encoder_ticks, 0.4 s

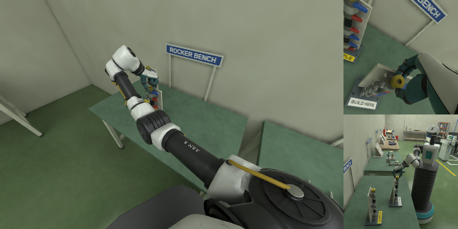R joints 69 -15 47 -45 -106 70, 651 -185 331, 0 0 -100, 30 -95 0, 21, tips 9 30 123, 24 67 125, 6 65 125, -10 42 56, -22 42 51. Torso joints 340. Base. Head -26 44. Camera 87 -39 702, 62 -32 -72, -44 -90 2
2836,1878,2588,1536,845,2843,21,9,30,123,24,67,125,6,65,125,-10,42,56,-22,42,51,340,0,0,2048,1748,2545

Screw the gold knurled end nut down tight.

2856,1878,2546,1536,833,2890,6,26,61,110,21,52,120,6,49,118,-11,43,56,-21,41,52,340,0,0,2048,1750,2545
